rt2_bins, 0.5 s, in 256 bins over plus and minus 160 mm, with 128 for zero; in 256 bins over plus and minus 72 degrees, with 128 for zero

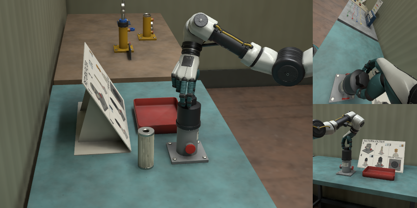R 594 -309 208, -1 -1 -100, 28 96 -1, 56, tips 15 10 125, 24 82 126, 6 82 125, -10 42 59, -22 40 53. Base. Camera 665 947 783, 2 -90 -43, -100 -4 2

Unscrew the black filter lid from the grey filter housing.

0 128 129 128 128 128 34 108 128 130 128 128 128 128 128 128 128 128 128 132 128 127 132 128 128 128
